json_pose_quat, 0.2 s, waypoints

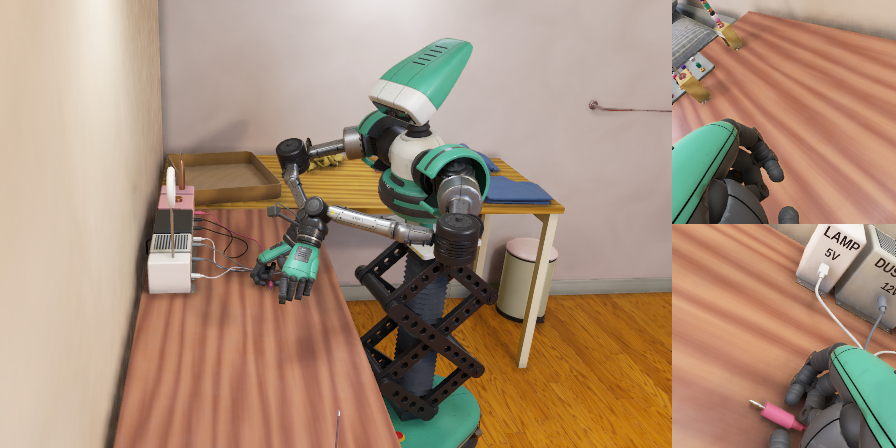R 475 3 -5, 5 17 -98, 96 -28 0, 11, tips 17 28 106, 18 66 108, 6 43 74, -10 40 66, -21 39 59. L 531 315 134, 15 -9 -98, -50 -87 0, 12, tips 17 -28 107, 18 -66 108, 6 -43 74, -10 -41 66, -22 -39 59. Base. Camera 950 1600 893, -35 -85 -38, -93 36 7
{"right": {"position": [0.475, 0.003, -0.005], "rotation": [0.053, -0.797, -0.598, -0.070], "gripper": 0.011, "thumb": [0.017, 0.028, 0.106], "index": [0.018, 0.066, 0.108], "middle": [0.006, 0.043, 0.074], "ring": [-0.010, 0.040, 0.066], "little": [-0.021, 0.039, 0.059]}, "left": {"position": [0.531, 0.315, 0.134], "rotation": [0.022, 0.962, -0.259, 0.084], "gripper": 0.012, "thumb": [0.017, -0.028, 0.107], "index": [0.018, -0.066, 0.108], "middle": [0.006, -0.043, 0.074], "ring": [-0.010, -0.041, 0.066], "little": [-0.022, -0.039, 0.059]}, "base": [0.000, 0.000, 0.000]}

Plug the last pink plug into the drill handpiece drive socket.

{"right": {"position": [0.475, 0.003, -0.006], "rotation": [0.054, -0.797, -0.597, -0.070], "gripper": 0.010, "thumb": [0.017, 0.030, 0.106], "index": [0.018, 0.063, 0.108], "middle": [0.006, 0.044, 0.074]}, "left": {"thumb": [0.017, -0.027, 0.107], "middle": [0.006, -0.044, 0.074], "little": [-0.021, -0.039, 0.059]}}
